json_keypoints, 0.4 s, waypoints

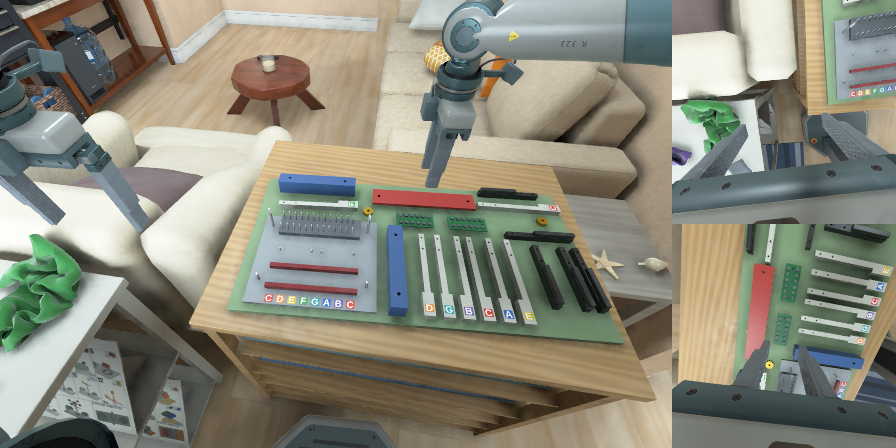R 625 -139 177, -2 0 -100, -100 -4 2, 48. L 399 399 237, 0 0 -100, 0 -100 0, 128. Base. Camera 131 9 587, 64 6 -77, 9 -100 0
{"right": {"points": [627.6, -139.4, 296.5, 659.3, -138.3, 175.9, 591.2, -140.7, 177.2]}, "left": {"points": [399.0, 399.7, 357.4, 399.5, 325.4, 237.6, 399.3, 473.4, 237.3]}, "base": [0.0, 0.0, 0.000]}

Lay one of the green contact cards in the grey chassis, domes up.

{"right": {"points": [628.8, -139.5, 186.9, 662.1, -139.1, 66.6, 594.0, -139.4, 67.1]}, "left": {"points": [396.5, 400.6, 354.7, 396.4, 326.6, 234.7, 396.3, 474.6, 234.6]}}
